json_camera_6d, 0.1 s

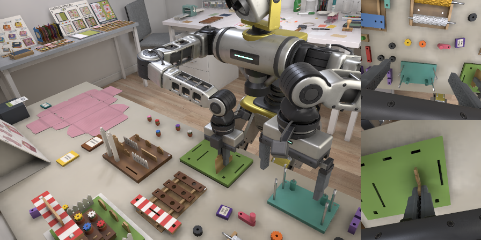R 138 127 846, 12 84 54, 72 31 -63, 3. L 224 117 552, 12 84 54, -63 -36 69, 110. Base. Camera 617, -12 -84 -54
{"right": {"position": [0.138, 0.127, 0.846], "rotation": [0.689, -0.457, 0.562, 0.715, 0.306, -0.629], "gripper": 0.003}, "left": {"position": [0.224, 0.117, 0.552], "rotation": [-0.772, 0.416, -0.481, -0.626, -0.359, 0.693], "gripper": 0.110}, "base": [0.000, 0.000, 0.000]}

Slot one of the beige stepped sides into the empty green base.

{"right": {"position": [0.138, 0.128, 0.847], "rotation": [0.689, -0.459, 0.561, 0.715, 0.305, -0.629], "gripper": 0.017}, "left": {"position": [0.224, 0.117, 0.552], "rotation": [-0.772, 0.416, -0.481, -0.625, -0.359, 0.693], "gripper": 0.110}, "base": [0.000, 0.000, 0.000]}
